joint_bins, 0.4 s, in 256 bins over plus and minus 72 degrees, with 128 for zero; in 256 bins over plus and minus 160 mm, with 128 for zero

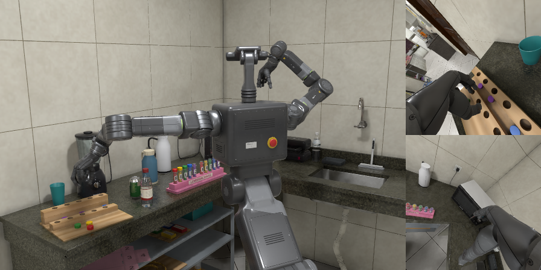R joints 126 64 -72 102 -88 106 -142, 390 -328 540, 0 0 -100, 100 0 0, 96, tips 15 -12 123, 21 106 124, 4 106 125, -13 107 122, -28 104 102. L joints 55 97 -71 99 55 -83 109, 292 664 157, 0 -1 -100, 15 -99 1, 33, tips 15 -23 124, 24 -71 125, 7 -71 125, -10 -40 66, -21 -39 60. Torso joints 329. Base. Camera -1383 804 681, 90 -39 -19, -40 -92 -1

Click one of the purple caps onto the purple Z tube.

128 128 128 128 128 128 128 255 128 128 128 128 128 128 128 128 128 128 128 128 128 128 128 120 118 121 92 135 141 133 88 128 128 128 128 128 128 128 128 128 128 128 128 128 128 128 128 128 128 128
